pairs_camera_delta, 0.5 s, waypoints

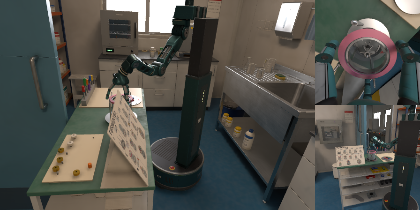R -229 -46 1247, -7 91 42, 99 2 13, 148, tips 0 -84 153, 72 41 153, -71 41 153. Base. Camera 655, 5 -90 -43

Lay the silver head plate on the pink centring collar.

position x=+1 y=-16 z=-8 rotation rx=+0.3 ry=+0.5 rz=-0.5 grip=-1 thumb thumb_x=+0 thumb_y=+1 thumb_z=+0 index index_x=+1 index_y=+1 index_z=-1 middle middle_x=-1 middle_y=+1 middle_z=-1 | base forward=+0 left=+0 turn_left=+0.0
